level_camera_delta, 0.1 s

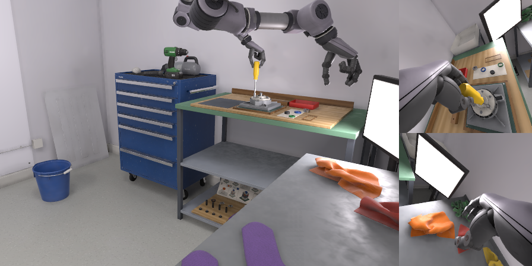R 444 123 1011, 0 100 0, 100 0 -2, 53, tips 15 13 124, 24 81 125, 5 81 126, -11 40 66, -27 38 59. L 324 140 1811, 2 100 -3, -99 3 12, 19, tips 15 -28 124, 22 -64 126, 5 -60 125, -12 -43 56, -28 -40 51. Base. Camera 1243, 0 29 96, 100 -1 0

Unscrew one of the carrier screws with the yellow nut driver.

R500500499500500500501t501499500i500500500m500500500r500500500l500500500 L500504499501445499485t506463483i498526489m500516492r500500500l500500500 B500500500
